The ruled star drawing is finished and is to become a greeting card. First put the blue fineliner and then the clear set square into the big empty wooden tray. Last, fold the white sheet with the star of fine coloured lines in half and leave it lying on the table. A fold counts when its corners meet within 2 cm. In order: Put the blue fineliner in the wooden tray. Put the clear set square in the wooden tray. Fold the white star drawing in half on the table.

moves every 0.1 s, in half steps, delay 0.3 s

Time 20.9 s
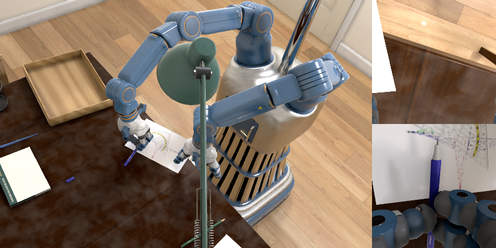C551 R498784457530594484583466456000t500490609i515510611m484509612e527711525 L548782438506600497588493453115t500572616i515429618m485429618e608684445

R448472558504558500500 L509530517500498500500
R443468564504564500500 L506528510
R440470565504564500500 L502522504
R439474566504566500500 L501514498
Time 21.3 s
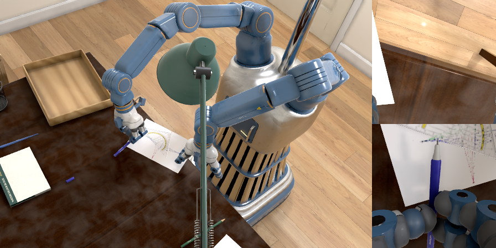C551 R490780466524595478565468431000t500490609i515510611m484509612e525703533 L550787441506600497588493454115t500572616i515429618m485429618e607685445

R433482572506566501500 L499506495m500499499
R428490577506566501500 L493504484
R426498577504566500500 L486504471m499501499
R426500577504566500500 L483504465498500499500m499502500
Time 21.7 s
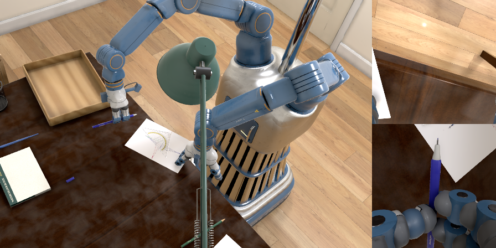C551 R478774479513595473529470409000t500490609i515510611m484509612e524696542 L550790441506600497588494454115t500572616i515429617m485428617e606686445

R427500578507566500500 L482502462i499501500
R429498575507562500500 L482502462m499502501
R430500573504560500500 L483502465i499502501
R429500575504562500500 L486502471
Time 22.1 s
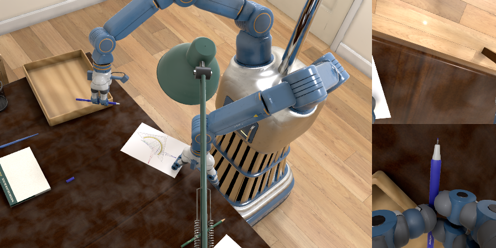C551 R461774496499597474480474405000t500490609i515510611m484509612e523693549 L547790435505600497588494453115t500572616i516428617m485429617e606689443

R428502577506562501500 L490502481
R431506571506560501500 L497502489i498502501m499502501
R441514563504554500500
R460530542502536501500
